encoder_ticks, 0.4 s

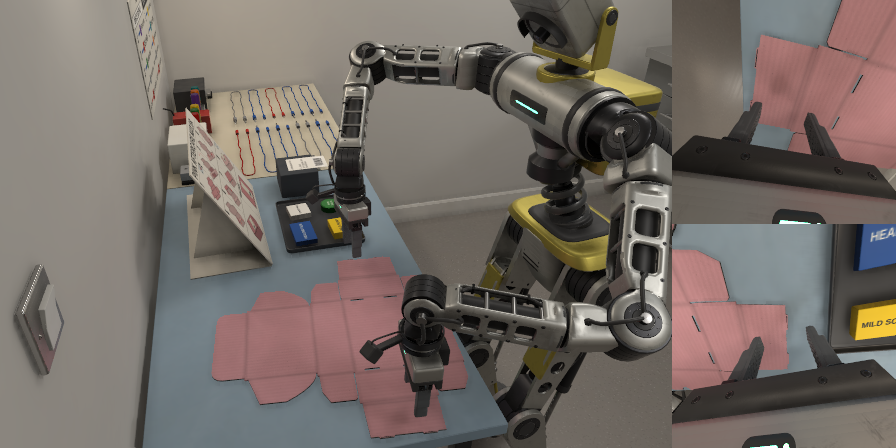R joints 91 40 -121 104 85 -57 64, 413 -170 46, 1 6 -100, 1 -100 -6, 60. L joints 36 45 -40 92 59 -95 20, 449 287 45, -1 -6 -100, -17 -98 6, 60. Torso joints 450. Base. Camera 744 890 789, -23 -82 -52, -96 29 -3
3089,2504,668,3228,3013,1401,2776,60,2455,2562,1596,3099,2714,971,2270,60,450,0,0,2048

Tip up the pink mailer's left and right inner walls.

3047,2464,662,3262,2937,1416,2945,60,2474,2546,1578,3000,2708,1012,2141,60,450,0,0,2048
